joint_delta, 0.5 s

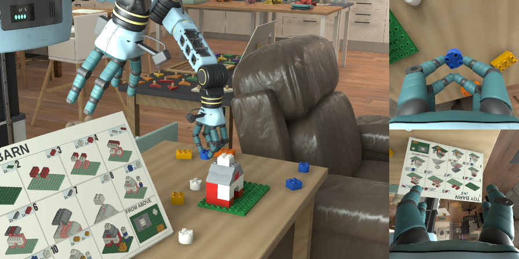R joints 106 24 -116 51 120 -107 108, 531 -235 381, -39 -4 -92, 11 -99 0, 112, tips 19 -66 131, 19 66 131, -19 66 131, -19 -66 131. L joints 43 69 -80 94 70 -58 11, 392 384 62, -1 0 -100, -95 30 1, 25, tips 18 20 130, 19 -21 131, -19 -5 126, -19 5 126. Torso joints 793. Base. Camera 1177 -987 626, -50 81 -30, 85 52 1

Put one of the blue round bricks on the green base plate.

R502502500504501500502500m500500500r500500500 L588247521209506428367485t500478491i500537480m500518489r500482489 B500500500
